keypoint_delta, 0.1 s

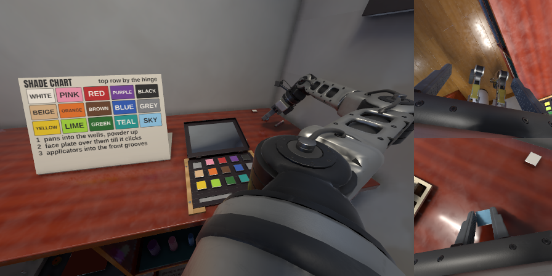R 293 299 623, -44 81 38, 64 0 76, 27. L -422 99 -16, 0 100 0, 50 0 87, 110. Base. Head -60 34. Camera 352, 0 57 82, 100 0 0

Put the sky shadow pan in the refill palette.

R497500482502500485458500450 L500500500 B500500500 E501500
